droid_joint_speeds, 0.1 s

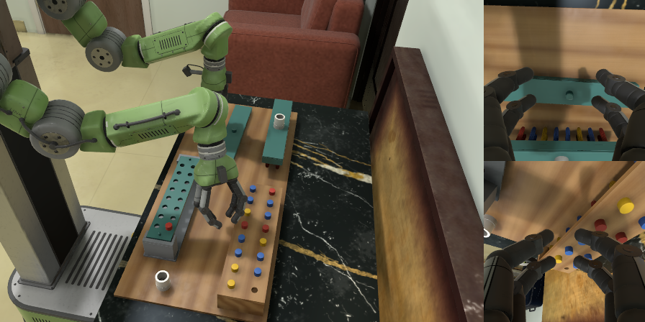R joints -14 -4 37 73 116 119 115, 541 -184 835, 23 -36 -90, 82 57 -1, 23, tips 18 -19 147, 18 20 147, -18 19 146, -18 -19 146. L joints 4 -14 33 93 121 146 27, 427 223 823, 0 0 -100, 0 100 0, 71, tips 18 43 146, 18 -43 146, -18 -43 146, -18 43 146. Torso joints 719. Base. Camera 668 -792 1597, -11 72 -69, 98 18 4

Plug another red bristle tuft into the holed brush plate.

[0.01, 0.63, -0.31, -0.52, 0.25, -0.38, -0.01, 0.82, 0.000, 0.000, 0.000, 0.000, 0.000, 0.000, 0.000, 0.000, 0.000, 0.000, 0.000, 0.000, 0.00, 0.00, 0.00, 0.00, 0.00, 0.00, 0.00, 0.44, 0.000, 0.000, 0.000, 0.000, 0.000, 0.000, 0.000, 0.000, 0.000, 0.000, 0.000, 0.000, 0.000, 0.000, 0.000, 0.00]
